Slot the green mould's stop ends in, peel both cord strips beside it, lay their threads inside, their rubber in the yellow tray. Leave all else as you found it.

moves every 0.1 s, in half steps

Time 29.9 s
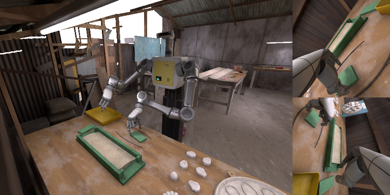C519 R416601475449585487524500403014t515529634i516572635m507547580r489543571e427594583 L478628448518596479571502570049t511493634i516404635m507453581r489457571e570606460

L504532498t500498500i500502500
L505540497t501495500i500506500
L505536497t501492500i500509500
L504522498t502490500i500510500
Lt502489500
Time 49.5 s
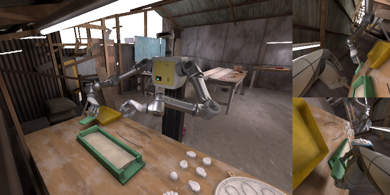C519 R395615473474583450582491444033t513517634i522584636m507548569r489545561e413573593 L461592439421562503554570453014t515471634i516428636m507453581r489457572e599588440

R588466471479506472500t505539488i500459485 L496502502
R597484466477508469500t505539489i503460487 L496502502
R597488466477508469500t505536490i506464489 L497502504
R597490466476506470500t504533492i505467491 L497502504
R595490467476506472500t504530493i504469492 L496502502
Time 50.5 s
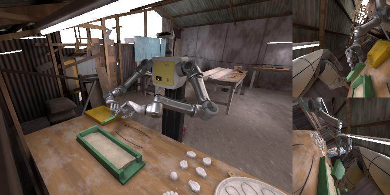C519 R444606455505564423555434449034t513516634i516583635m507549567r489547560e433601592 L459595440421562503554570453014t515471634i516428636m507453581r489457572e597589441

R553494484486504485500t505538490 L499500503
R528496493t505538490
R513498498496500497500t505541488i501459485 L499498503
Rt506542488i501458485
Rt506543487i494458484
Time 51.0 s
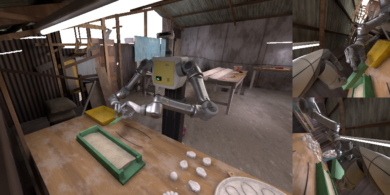C519 R451606452508558419549427453032t513516634i536580635m507549567r489547560e439606590 L459595440421562503554570453014t515471634i516428636m507453581r489457572e596590441

Ri486459484
Ri498458484
Rt509541488i503460486 L499500503
Rt509539489i504463488 L487506505498500496500
Rt508536491i505467491 L471514506498498492500
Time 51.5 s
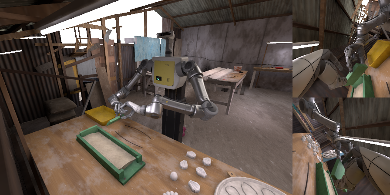C519 R451606452508558419549427453034t513516634i518583635m507549567r489547560e439606590 L458596440422562502554570453014t515471634i516428636m507453581r489457572e595589441

Rt508533492i502469491 L461522507498498492500
Rt508533492 L460528505497498495500t500498500i500503500
Rt508532493i503470492 L464526505498500496500t501495500i501506500
Rt508531494i504471493 L472522503t501495500
Rt508531494 L486512503t501495500i501506500
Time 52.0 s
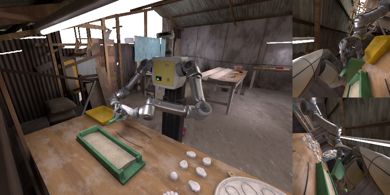C519 R451606452508558419549427453034t513515634i515583635m507549567r489547560e439606590 L448602440425566501558567453008t516467634i517433636m507453581r489457572e586590441

Rt508530494i504472494 L496504502t501496500i500506500
Rt508533493i503470493 Lt501496500i500505500
Rt508537491i504465490 Lt500499500i500502499
Rt509540489i506462488 Lt502485495i503516494m500500498r500500498
R503498501t508539489 Lt503470487i505529485m500500496r500500497
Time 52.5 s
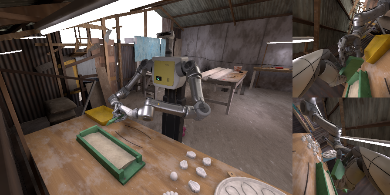C519 R451606452508558419549427453034t513516634i515583635m507549567r489547560e439606590 L447603440425566501558567453002t516464634i517438635m507453580r489456571e585590442

Rt508539490i506463489 Lt505462480i508537478r500500497
Lt505462480i507537478m500500497r500500497
Rt506530494i503471493 Lt505462480i507537478m500500497r500500497
Rt502510499i502490499 Lt505462480m500500497r500500497
Rt500500499i501500500 Lt505462481m500500497r500500497
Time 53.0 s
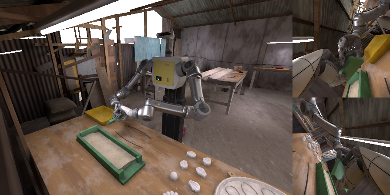C519 R451606452508558419549427453034t513515634i515583635m507549567r489547560e439606590 L447603440425566501558567453000t517462634i518439635m507453575r489456566e585590442

Rt500499500i501501500 Lt504463482i507536480m500500497r500499497
Lt504464483i507535481m500500497r500499497
Ri501501500 Lt504465483i507534481m500500497r500499497
Rt500499500i501503500 Lt504467484i507533482m500500497r500499498
Rt499496500i500507500m500499504r500499503 Lt503468485i506532483m500499497r500499498
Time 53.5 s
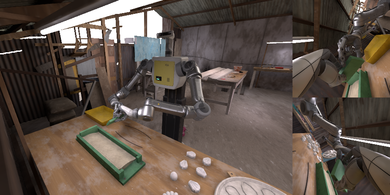C519 R451606452508558419549427453038t512513634i516586635m507549567r489547560e439606590 L447603440425566501558567453000t516462634i517439635m507453571r489455562e585590442

Rt499493500i500508500m500498507r500497506 Lt503469486i506531484r500498499
Rt499495500i500505500m500498508r500497507 Lt503470486
Rt500499500m500500507r500498507 Lt503470487i506530485
Rm499501505 Lt503470487
R503496505m499501504r500500503 L500498500t503470487
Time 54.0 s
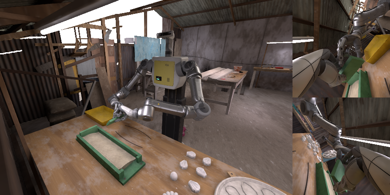C519 R451606452508558419549427453047t512507634i516593635m507547578r489543570e439606590 L447603440425566501558567453001t516462634i517439635m507452568r489453560e585590442

R501484520m500500502 L494500485t503470487i506530485
R499472537502500499500 L491504469497500499500t503471487
R496462545509504500500 L504502446492500493500t503470487
R496460540520508499500 L522498428484498486500t503470487e501456470
R497470520529512499500 L538494416478498480500t503469486i506531484e510442461
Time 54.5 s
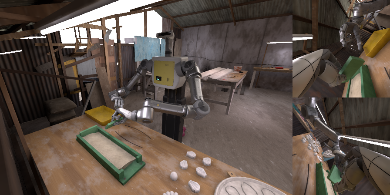C519 R450599460506563423547430446046t512508634i516593635m507547580r489543571e439607595 L448604430428569497561561449001t516462634i517439635m507452568r489453560e583586439

R498482496534516501500 L545492412476500479500t503469486e510442463
R496490484536518500500 L547492411476500479500t503469486e510446466
R495490482536518500500 L545492412475500477500t503469486
R494490485536516500500 L545492416475498477500t503469486
R495490487536516500500 L545490416475498477500t503469486
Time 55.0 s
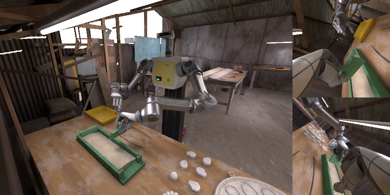C519 R448597458497584446537451421046t512508634i516593635m507547580r489543571e441606582 L460603406442579481570536439001t516462634i518439635m507452568r489453560e587572431

R497492486536516500500 L545492416475500477500t503469486
R496492484536516500500 L546492414475500477500t503469486
R496492484536516500500 L544492415475500477500t503469486
R496494484536516500500 L541496418476498479500t503469486
R494494485536514500500 L530514435482498482500t503469486
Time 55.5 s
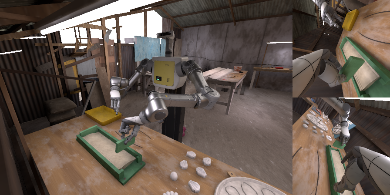C519 R447597454492597476524479405046t512508634i516593635m507547580r489543571e436597565 L472603382458583463575508434001t516462634i518439635m507452568r489453560e586562426

R495494487534514501500 L516534456487498488500t503469486
R497494490527512500500 L502542477t503469486e471506504
R496494493518508500500 L495538489t503469486
R499496498511504499500 L496522497t503469486
R501496502504502500500 L497508504t503469486
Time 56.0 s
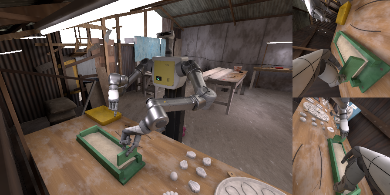C519 R446596452492600498516499401046t512508634i516593635m507547580r489543571e435588554 L473612375463583458575501434001t516462634i518439635m507452568r489453560e581563427

L500500504t503469486
Lt503469486
Lt503469486
Lt503469486
Lt503469486
Lt503469486
R499498503 L500494504t503469486
R497500504 Lt503469486
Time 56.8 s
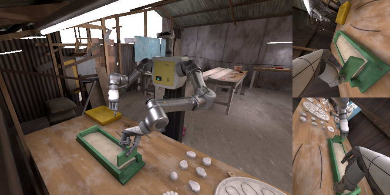C519 R446596452492600499515500401046t512508634i516593635m507547580r489543571e435588553 L473612375463583458576500435001t516462634i518439635m507452568r489453560e581563427

Lt503469486
R500498504 L500496504t503469486
Lt503469486
Lt503469486
Ri500501500 Lt503469486
Rt499496501i500506501 Lt503469486
Rt498490500i500512500 Lt503469486
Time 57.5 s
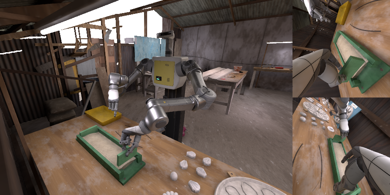C519 R446596452492600499515500401051t511505635i516598636m507547580r489543571e435588553 L473612375463583458576500435001t516462634i518439635m507452568r489453560e581563427

Rt498485499i500515499 Lt503469486
Rt498487498i500512498 Lt503469486
Lt503469486
Lt503469486
Lt503469486
Lt503469486
Lt503469486
Rt500501500i500499500 Lt503469486
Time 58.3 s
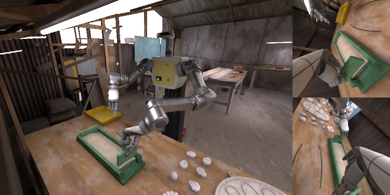C519 R446596452492600499515500401073t509490633i516611635m507547580r489543571e435588553 L473612375463583458576500435001t516462634i518439635m507452568r489453560e581563427

Rt501507501i500496501 L498502505501500497500t503469486
Rt501510501i500494500 L496508506504500494500t503469486
Rt502512501i500494500 L496510505t503469486
Rt502511500i500493499 L499510503t503469486
Rt502511496i500492499 L503508505t503469486
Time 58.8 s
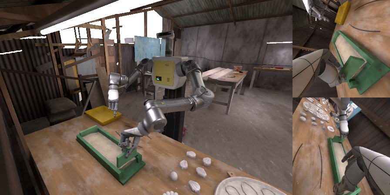C519 R446596452492600499515500401051t511506634i516598636m507547580r489543571e435588553 L473615375465584459576499435001t516462634i518439635m507452568r489453560e579563427

Rt502510493i500491496 L506506508t503469486
Rt503510490i500491493 L505504509503500496500t503469486
Rt502509492i500491490 L500506504504500495500t502469486
Rt502510495i500491492 L497506499506500495500t502469486
Rt502508498i501490495 L501508493506500495500t502469486
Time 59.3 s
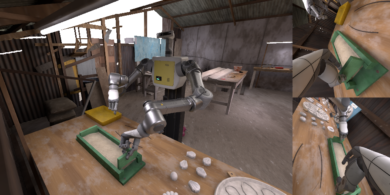C519 R446596452492600499515500401026t515522622i516582624m507547580r489543571e435588553 L473617375468587462576500434001t516462634i518439635m507452568r489453560e577563428

Ri501490498 L502506495504500495500t502469486
Ri501490500 L501508497503500496500t502469486
Rt500502500i501490500 L499512503t502469486
Rt501503500i501495500 L500516504t502469486
Rt501506500i501495500 L500518504t502469486
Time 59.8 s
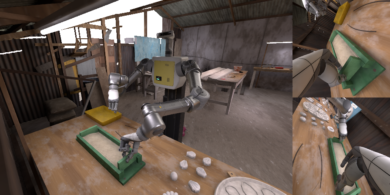C519 R446596452492600499515500401015t516527622i518569624m507547580r489543571e435588553 L473621374469588464575499434001t516462634i518439635m507452568r489453560e573563428

L500516504t502469486
Rt501504500 L498514505t502469486
Rt501504500 L500510504t502469486
Rt500500501 L500506504t502469486
Rt500505498i501493497m500500499r500500499 Lt502469486
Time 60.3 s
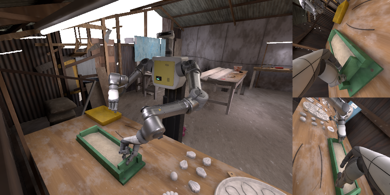C519 R446596452492600499515500401007t517533622i519566624m507547580r489543571e435588553 L473625375469588464575499434001t516462634i518439635m507452568r489453560e572565429

Rt500501500i499500500m500500501r500500501 Lt502469486
Rt500503499i500498499m500500501r500500501 Lt502469486
Rt500500501i499503501 Lt502471488i506530485
Lt501485495i503515494
Lt500500499i501500500
Lt500501500i500499500
hold
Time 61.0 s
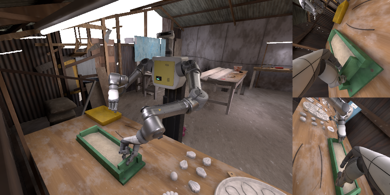C519 R446596452492600499515500401005t517535622i518565623m507547580r489543572e435588553 L473625375470588464575499434005t516465634i518437636m507452568r489453560e572565429

Li499500500
Lt500500499i500499500
Lt499504500i499494500m500500501r500501501
Lt499508500i499489499m500502504r500502505
Li499492500m500501508r500503507
Lt499503500m500500505r500502507
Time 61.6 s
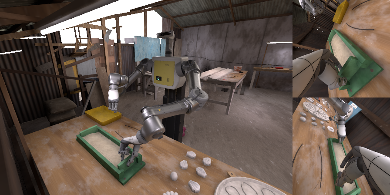C519 R446596452492600499515500401005t517535622i518565623m507547580r489543572e435588553 L473625375470588464575499434013t515471634i517429635m507453571r489455564e572565429

Lm500500503r500501505
Lt500499500m500500502r500500504
R499500503500502500500 L502482504
R498502505499504498500 L504460507m500500502
R499504507498508496500 L512436514m500500502
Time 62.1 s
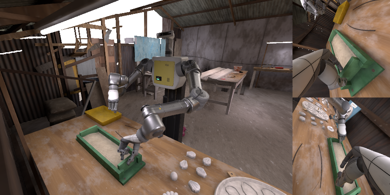C519 R446597453492600499514500401005t517535622i518565623m507547580r489543572e435589554 L473621375470588464575499434015t515472634i517427636m507453577r489456571e573564429

R497506508497512495500 L524420528m500500502e547470483
R496508509497514495500 L532424544505496502500m500500502e564472485
R496510509496516493500 L535444559513486504500t500501500i500499500m500500502
R494512510496518493500 L526472561521478505500t499504500i499496500
R492512511496520493500 L512490550523474506500t499508500i500493500
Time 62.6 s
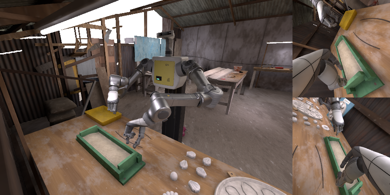C519 R445599454498600497501497400005t517535622i518565623m507547580r489543572e437593557 L480606386471590467581505441017t515473634i516425636m507453579r489456571e591560426

R492514511496520493500 L499500543526472507500t499510500i500490500
R492514511497520490500 L498504539526470507500t498511500i500489500
R492512511497520490500 L498504539527470509500i500492500
R495512512495520491500 L499502538527472509500t499505500
R495512512496520493500 L498502539526472507500
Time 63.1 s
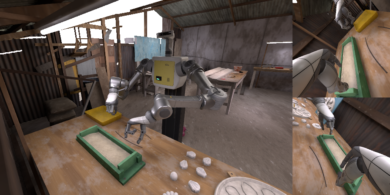C519 R443603456505600494483495402005t517535622i518565623m507547580r489543572e441598560 L480608396471594482592522468037t513486634i516412636m507453580r489456571e598564428

R493514513496520493500 L498502539526470507500
R492514511496520493500 L498504539526470507500
R493514513495520491500 L499504541526470507500
R495512512495520491500 L499504541526470507500
R495514512498520492500 L499504538526470507500
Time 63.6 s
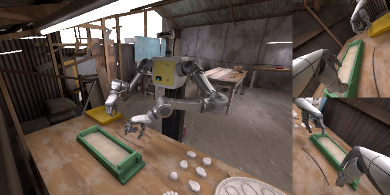C519 R442606458510599489467493406005t517535622i518565623m507547580r489543572e446604563 L479609405470595495595530496038t512487634i516412636m507453580r489456571e603573432

R495514512498518492500 L499504538526470507500
R493514513495520491500 L499504538526470507500
R493514513495520491500 L500504540526470507500
R495512512496520493500 L500504540526470507500
R495512512496520493500 L499504538526470507500
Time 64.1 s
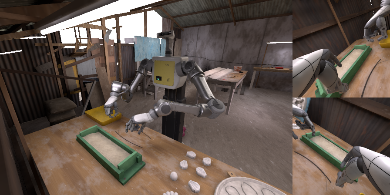C519 R440611461516597484449494414005t517535622i518565623m507547580r489543572e451609566 L479610416462592509589533532038t512487634i516412636m507453580r489456571e605587441

R494512510496520493500 L499506538526470507500
R492514511497520490500 L499506541526470507500
R495514512497520490500 L499506541526470507500
R495514512496520493500 L500504540526470507500
R495514512496518493500 L500506540524470508500
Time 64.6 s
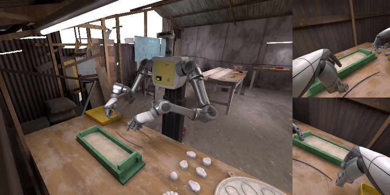C519 R439614463520595478434497425005t517535622i518565623m507547580r489543572e457613568 L479611426453586519574527562038t512487634i516412636m507453580r489456571e603602454

R495514512496518493500e510510511 L499506538524470508500
R495518512495520491500e497506517 L499506541525472505500
R494526510496518493500e497506520 L499504541525472505500
R496536509497516495500e509510518 L499504541526470507500
R497542508498510496500 L500506540526470507500
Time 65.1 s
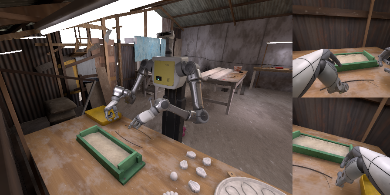C519 R437621464522593471422499437005t517535622i518565623m507547580r489543572e459615572 L478613436442578524553514584038t512487634i516412636m507453580r489456571e597616471

R500544504 L500506540525472505500
R499536503 L499504534521476505500
R501528502 L500502527515482503500
R501516502500502500500 L502502517510488502500
L500500509
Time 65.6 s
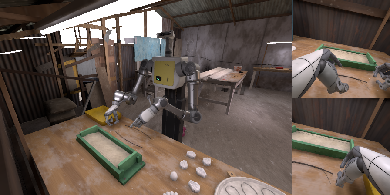C519 R437629465523593471421500438005t517535622i518565623m507547580r489543572e462618575 L478614443434571525536501593038t512487634i516412636m507453580r489456571e592623485

R501500502500500500500
L499500503500500500500
hold
hold
hold
L503498501
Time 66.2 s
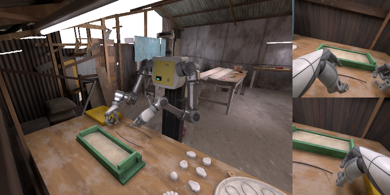C519 R437630465523593471421500439005t517535622i518565623m507547580r489543572e462618575 L477614444434571524535500594038t512487634i516412636m507453580r489456571e591623485

R503498501
R502498499 L504500500
hold
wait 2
Lt500501500i500498500
Lt499506501i500493501
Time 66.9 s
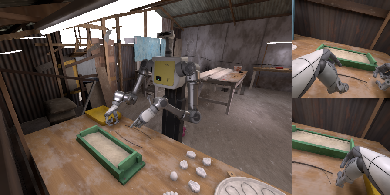C519 R437629465523593471421500439005t517535622i518565623m507547580r489543572e462618575 L478614443434571524535500594038t512487634i516412636m507453580r489456571e592623485

Lt498513501i500485500
Lt497519500i500481499
Lt497516498i500484498
hold
hold
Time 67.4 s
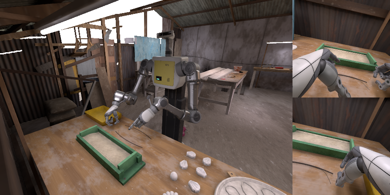C519 R437629465523593471421500439005t517535622i518565623m507547580r489543572e462618575 L478614443434571524535500594071t509508634i516389635m507453580r489456571e592623485

hold
Lt500501500
R504500500503500501500 Lt501494501i500504501
R507504496507500505500 Lt502490501i500507501
R511508490513502512500 Lt502488500i500509500
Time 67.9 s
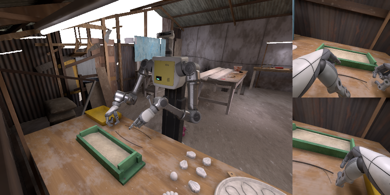C519 R438630464520594474421500439005t517535622i518565623m507547580r489543572e462617574 L478614443434571524535500594060t510502634i516397637m507453580r489456571e592623485

R514512484519502515500e489484465 Lt502490500i500506499
R518516482523502518500e473474460 Lt502491497i500504498
R515518481526500520500e470470455 Lt502490494i500505499
R516518483525500519500e478472453 Lt503490491i500508496
R516514483522502516500e479470455 Lt503490491i500510493
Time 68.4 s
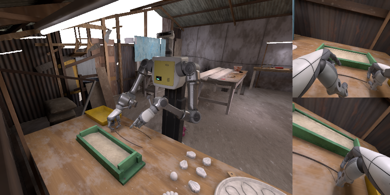C519 R441635460505600494420500440005t517535622i518565623m507547580r489543572e457612564 L478614443434571524535500594038t513485626i516409633m507453580r489456571e592623485

R512516489515502512500e481474467 Lt502490494i500510490
R506520495508500507500 Lt502491497i500509492
R503522501504500503500t500503500i500497500 L501498502i501509495
R501516502t501505500i501496500 Li501509499
R501508502i501496500 Li501510500
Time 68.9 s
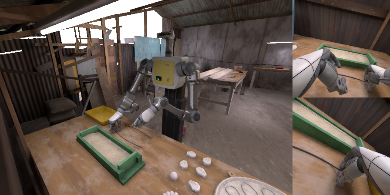C519 R442640459500600500420499440000t518539622i519563623m507547580r489543572e456609561 L478614443434571524535500594020t516475622i517424624m507453580r489456571e592623485

R503504501t501505500i501496501 Lt500498500i501511500
R503504501t501504500i500496501 Lt501496500i501505500
Rt501504500i500496501 Lt501493500i501505500
Rt501504500i500496500 Lt501491500
Rt501504500i500496500 Lt500498500i500504499
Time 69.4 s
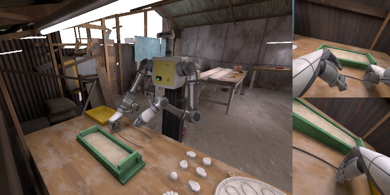C519 R442640458500600499420499440000t519544622i520558623m507547580r489543572e456609560 L478614443434571524535500594007t517467622i519434624m507453580r489456571e592623485

Rt501505500 Lt501490497i502513494m500500498r500500498
Rt501505500 Lt500499500i500501500m499500501r500501500
Rt501506498i501495498m500500499r500500499 Lt500496500i500502500m499500500
Rt502517492i503485491m500500497r500500497 Lt500502502i499494503m500500502r500500501
Rt503526485i505476483m500500496
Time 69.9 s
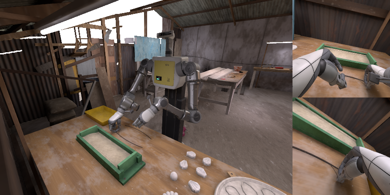C519 R442640459500600499420499440000t519545623i520558624m507547578r489544570e456609560 L478614443434571524535500594002t517463622i519437623m507453580r489457571e592623485

Rt504529483i506473481r500500497 L498498501
Rt504529483m500500497r500500497 L496498502
Rt504528483m500500497r500500497
Rt504529483m500500497r500500497
Rt504529483m500500497r500501497 L501500502
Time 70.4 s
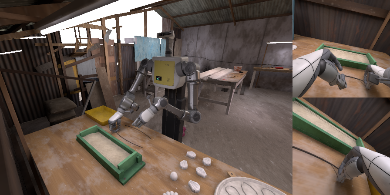C519 R442640459500600499420499440000t519545623i520557624m507547574r489544565e456609560 L478614443434571524535500594004t517464622i519435624m507453581r489457571e591623485

R502502504t504529483m500500497r500501497
R502484504t504529483m500500497r500501497
R502464504501500497500t504529482m500500497
R505452506494502488500t504530482i506473480m500501497r500501498
R511456512486504478500t504530482
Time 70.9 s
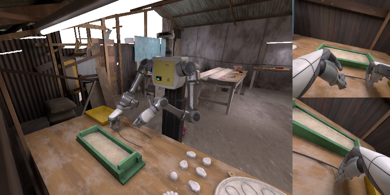C519 R443633459506600497419503441000t519545623i520557624m507548569r489545561e455609560 L478614443434571525535500594004t517464622i519435624m507453581r489457571e591623485

R513464516483506471500t504530482m500501499r500501499
R514468518482508469500t504530481
R513470516483508466500t504530481i506473479e509514522 L501498502
R513472516483506466500t504530481e509514522
R513472516481506467500t504530481e510514524
